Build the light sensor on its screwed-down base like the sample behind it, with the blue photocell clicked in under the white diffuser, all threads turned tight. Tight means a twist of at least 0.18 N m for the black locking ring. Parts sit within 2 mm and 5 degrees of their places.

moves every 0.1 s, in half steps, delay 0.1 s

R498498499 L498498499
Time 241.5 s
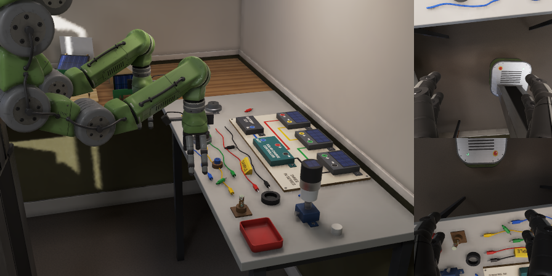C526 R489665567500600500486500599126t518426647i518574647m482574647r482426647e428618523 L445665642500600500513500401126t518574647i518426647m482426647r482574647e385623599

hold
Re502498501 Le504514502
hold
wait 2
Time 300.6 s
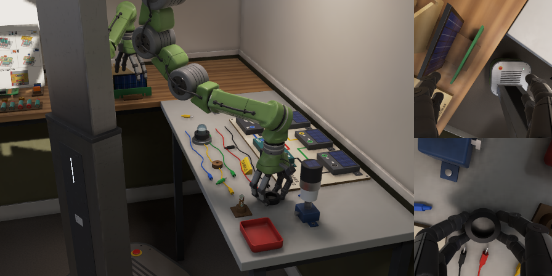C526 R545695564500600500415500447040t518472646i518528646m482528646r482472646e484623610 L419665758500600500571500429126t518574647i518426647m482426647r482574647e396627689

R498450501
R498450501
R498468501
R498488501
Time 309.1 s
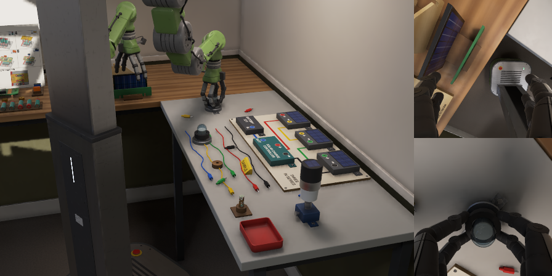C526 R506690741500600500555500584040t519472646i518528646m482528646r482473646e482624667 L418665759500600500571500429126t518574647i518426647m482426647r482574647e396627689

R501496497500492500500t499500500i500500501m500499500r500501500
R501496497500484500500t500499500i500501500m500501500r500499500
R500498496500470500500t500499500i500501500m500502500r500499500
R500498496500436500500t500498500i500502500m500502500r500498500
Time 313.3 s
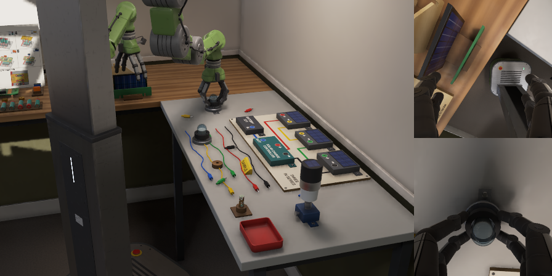C526 R506690741500600500594500535042t519471646i518529646m482528646r482472646e482615668 L418666759500600500571500429126t518574647i518426647m482426647r482574647e396627689

Rt500509497i500486496m500486496r500513496
R501498497500506500500i500487497
R501500497500544500500i500488497
R499500498500586500500m500488497r500512497
R499500498502610499500
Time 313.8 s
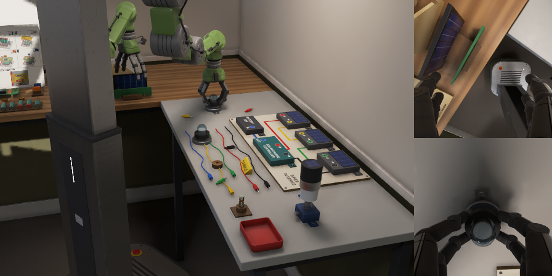C526 R506690741500600500599500515040t519472646i518528646m482527646r482473646e482616668 L418665759500600500571500429126t518574647i518426647m482426647r482574647e396627689

R501500497502614499500
R501500497500614500500
R501500497500612500500
R501498497500612500500
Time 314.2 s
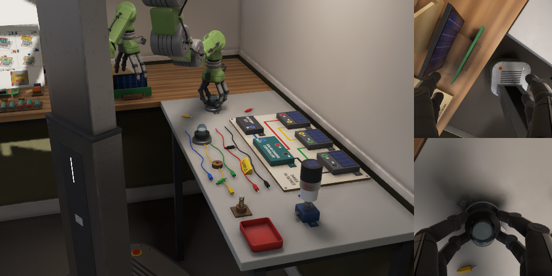C526 R506690741500600500578500438040t519472646i518528646m482527646r482473646e482618668 L418665759500600500571500429126t518574647i518426647m482426647r482574647e396627689

R501498497502614499500
R501500497502614499500
R501500497500614500500
R501500497500614500500
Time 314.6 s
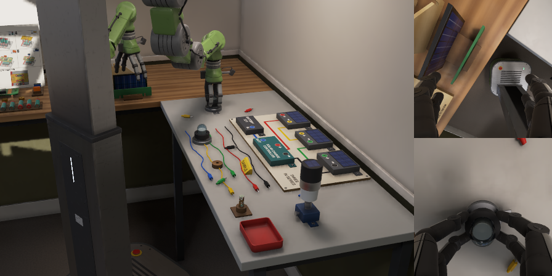C526 R505690741500600500508500400040t519472646i518528646m482527646r482473646e482620668 L418666759500600500571500429126t518574647i518426647m482426647r482574647e396627689

R501500497500614500500
R501500497500614500500
R503498496500614500500
R502498495500614500500
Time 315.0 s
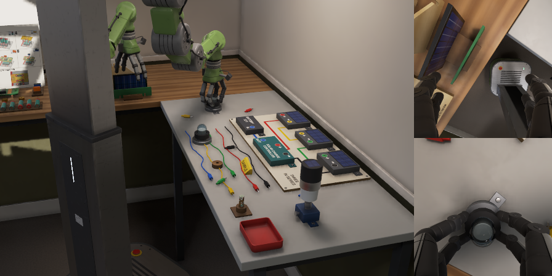C526 R505690741500600500432500427040t519472646i518528646m482527646r482473646e482621668 L418666759500600500571500429126t518574647i518426647m482426647r482574647e396627689

R502500495500614500500
R500500496500614500500
R500500496500612500500
R500500496500614500500
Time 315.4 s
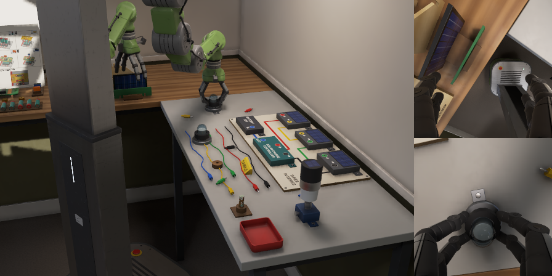C526 R506691741500600500400500500040t519472646i518528646m482527646r482473646e482623667 L418666759500600500571500429126t518574647i518426647m482426647r482574647e396627689

R500500496500614500500
R500500496500614500500
R500498496500612500500
R500500496500614500500
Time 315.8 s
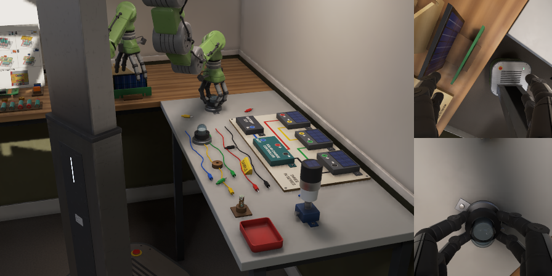C526 R506691741500600500432500573040t519472646i518528646m482527646r482473646e482624667 L418666759500600500571500429126t518574647i518426647m482426647r482574647e396627689

R500500496500614500500
R500500496500614500500
R500500496500614500500
R500498496500614500500
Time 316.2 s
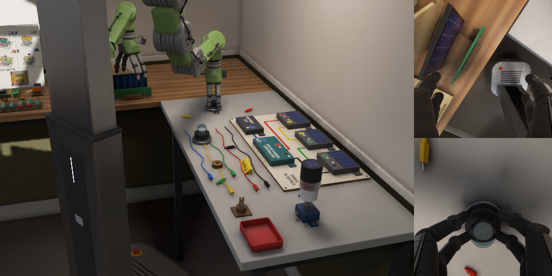C526 R506691741501600500507500600040t519472646i518528646m482527646r482473646e482624667 L418666759500600500571500429126t518574647i518426647m482426647r482574647e396627689

R500498496501606502500
R498500496501568502500
R498498496500526500500
hold
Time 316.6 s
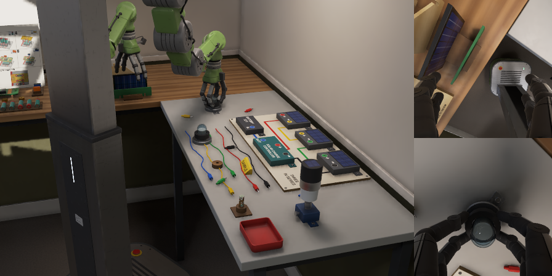C526 R506691741500600500563500578040t519472646i518528646m482527646r482473646e482625667 L418666759500600500570500429126t518574647i518426647m482426647r482574647e396627689

hold
R498498496500496500500t499506499i500491498m500491498r500509498
R500498496500490500500t500502500i500497500m500497500r500503500
R500498496500482500500t500499500i500501500m500501500r500499500
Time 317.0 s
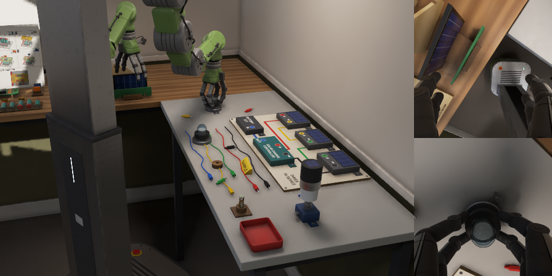C526 R506691741500600500562500578040t519472646i518528646m482527646r482473646e482625667 L418666759500600500571500429126t518574647i518426647m482426647r482574647e396627689

R501498497500470500500t500499500i500501500m500501500r500499500
R499498498500436500500t500498500i500501500m500501500r500498500
R499498498501402502500t500497500i500502500m500502500r500498500
R499500498500384500500t500496500i500504500m500504500r500496500
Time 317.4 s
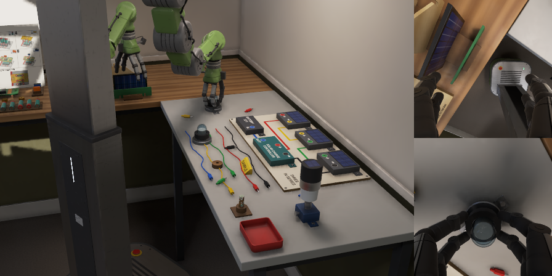C526 R506690741500600500532500595045t519470646i518531646m482529647r482471646e482625667 L418666759500600500571500429126t518574647i518426647m482426647r482574647e396627689

R501500497500380500500i500503500m500504500
R499498498500380500500t500499500r500497500
R499498498500380500500t500499500i500501500m500503500r500497500
R499498498500382500500t500499500i500501500m500502500
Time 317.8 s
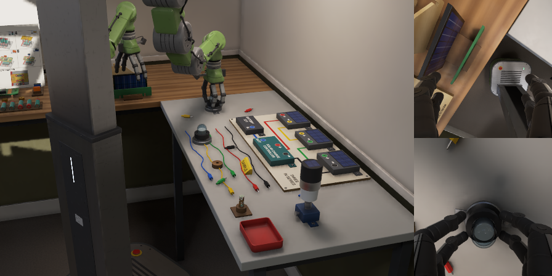C526 R506691741500600500448500586051t519467646i518534646m482533647r482467646e482624667 L418665759500600500571500429126t518574647i518426647m482426647r482574647e396627689

R500498496500382500500
R501498497500380500500t500499500
R501500497500380500500
R499498498500382500500
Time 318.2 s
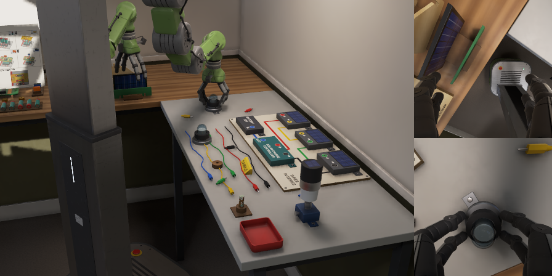C526 R506691741500600500401500516052t519466646i518534646m482535647r482466646e482623667 L418665759500600500571500429126t518574647i518426647m482426647r482574647e396627689

R499498498500382500500i500501500
R499498498500382500500
R501498497500382500500
R501498497502380499500
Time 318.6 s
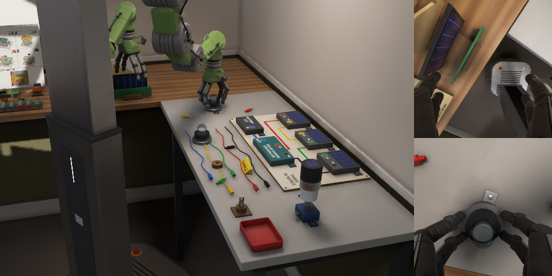C526 R506691741500600500423500436053t519466646i518535646m482535647r482466646e482622668 L418666759500600500571500429126t518574647i518426647m482426647r482574647e396627689

R499498498502380499500
R498500496500382500500
R499498498500382500500
R501498497500380500500
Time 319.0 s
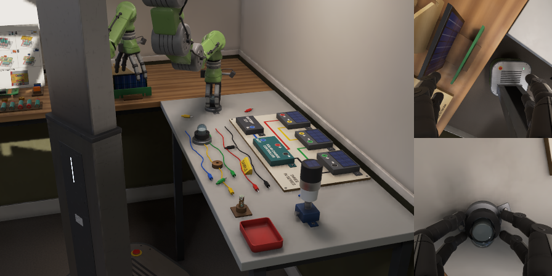C526 R506691741500600500499500400053t519466646i518535646m482535647r482466646e482621668 L418665759500600500571500429126t518574647i518426647m482426647r482574647e396627689

R501498497500380500500
R500500496500382500500
R499498498500382500500
R499498498500382500500
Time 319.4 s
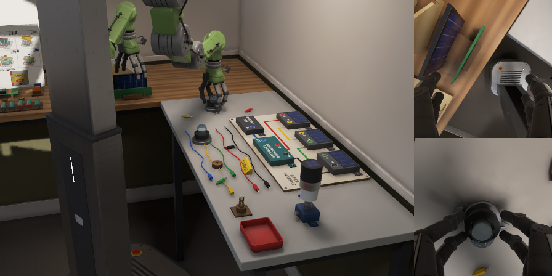C526 R506691741500600500575500434053t519466646i518535646m482535647r482466646e482619668 L418666759500600500571500429126t518574647i518426647m482426647r482574647e396627689

R499498498500382500500
R501498497500380500500
R501500497500388500500
R501498497500430500500
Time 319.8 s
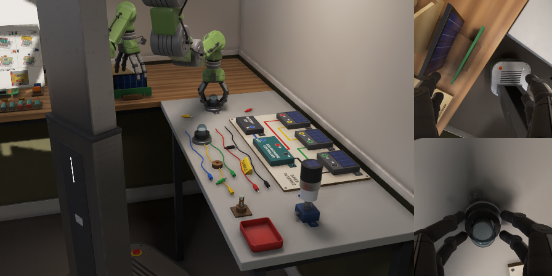C526 R506690741500600500599500514053t519466646i518535646m482535647r482466646e482617668 L418666759500600500571500429126t518574647i518426647m482426647r482574647e396627689

R498498496501474502500
R499498498501496502500
R501500497500500500500
Rt499502500i500498500m500497500r500502500
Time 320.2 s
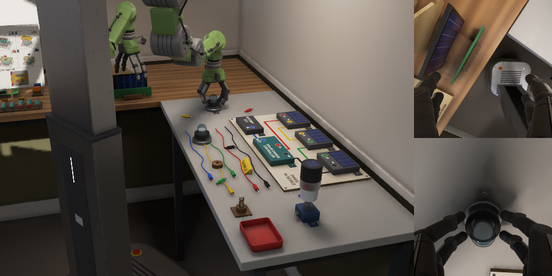C526 R506691741500600500594500535053t519466646i518535646m482535647r482466646e482617668 L418665759500600500571500429126t518574647i518426647m482426647r482574647e396627689

Rt499504500i500495500m500495500r500505500
Rm500495500
R498498496t500504500i500495500m500495500r500505500
Rt500504500i500496500m500495500r500505500
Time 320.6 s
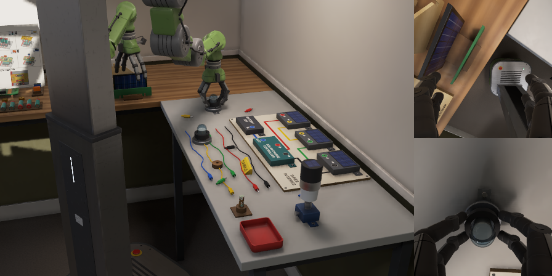C526 R506691741500600500594500534046t518469646i518531646m482530647r482469646e482617668 L418666759500600500571500429126t518574647i518426647m482426647r482574647e396627689

Rt500499500i500499500m500495500r500505500
Rt500500501m500499500r500501500
Rt500504500i500494499m500494499r500505499
Rt500508498i500488497m500489497r500511497
Rt500509497i500485496m500485496r500514496
R499498498500508500500m500486496
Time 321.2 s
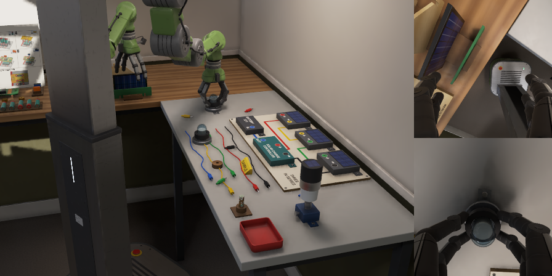C526 R506691741500600500594500534042t518471646i518529646m482527647r482473646e482617668 L418666759500600500571500429126t518574647i518426647m482426647r482574647e396627689

R499498498500546500500t500508498i500487497
R499498498500588500500
R499498498502610499500
R499498498502614499500
